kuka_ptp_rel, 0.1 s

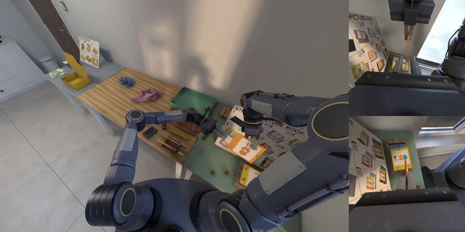R joints -24 19 -35 106 -29 85 125, 314 -348 1015, -48 -29 -83, -78 57 26, 3. L joints 5 91 59 72 5 58 -87, 382 -238 978, -59 -81 -4, -78 56 26, 20. Torso joints 509. Base. Head 4 50. Camera 50 4 1518, 64 5 -77, 7 -100 0

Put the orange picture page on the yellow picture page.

R: GRIP(0.1)
L: PTP_REL {A1 -0.64, A2 0.38, A3 0.03, A4 0.21, A5 0.03, A6 -0.95, A7 -0.08}
